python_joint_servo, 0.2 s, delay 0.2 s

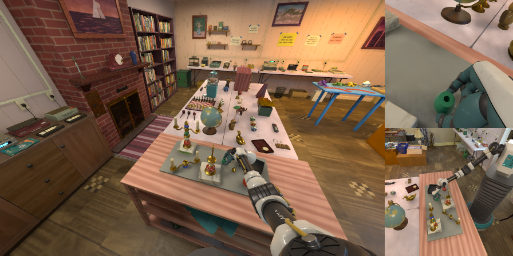R joints 30 31 46 51 -42 1, 556 -487 819, 18 37 -91, 90 -44 0, 18, tips 15 24 124, 15 68 125, 6 45 63, -10 43 56, -22 42 51. Torso joints 436. Base. Camera 74 -39 1556, 75 -31 -58, -38 -93 0
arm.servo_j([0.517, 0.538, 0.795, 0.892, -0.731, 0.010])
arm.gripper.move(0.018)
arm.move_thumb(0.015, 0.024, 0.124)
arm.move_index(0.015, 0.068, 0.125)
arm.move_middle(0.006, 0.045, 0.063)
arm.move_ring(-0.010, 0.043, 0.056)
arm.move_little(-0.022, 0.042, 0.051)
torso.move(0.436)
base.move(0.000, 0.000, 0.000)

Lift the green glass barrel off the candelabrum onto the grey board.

arm.servo_j([0.513, 0.536, 0.802, 0.878, -0.730, 0.023])
arm.gripper.move(0.016)
arm.move_thumb(0.015, 0.023, 0.124)
arm.move_index(0.015, 0.069, 0.125)
arm.move_ring(-0.010, 0.044, 0.055)
arm.move_little(-0.021, 0.042, 0.052)
